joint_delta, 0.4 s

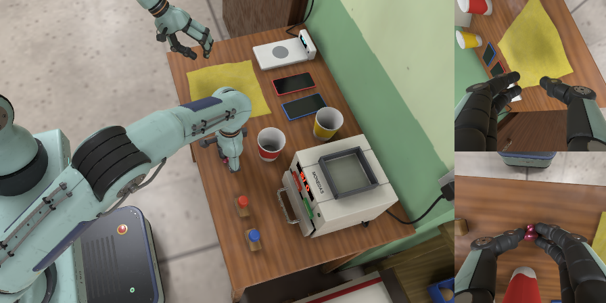R joints -29 63 -7 74 -32 62 -71, 645 58 883, 0 0 -100, 0 100 0, 18, tips 0 -21 176, 15 19 178, -15 20 179. L joints 44 25 23 106 -2 27 -71, 645 401 990, 50 -29 -82, -71 41 -57, 36, tips 0 30 177, 15 -29 178, -15 -29 178. Torso joints 536. Camera 497 -402 1878, 13 43 -89, 96 -28 1

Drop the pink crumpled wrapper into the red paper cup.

R500501500499500501500485t500507500i500492500m500491499 L500500500500500500500501t500500500i500500500m500500500
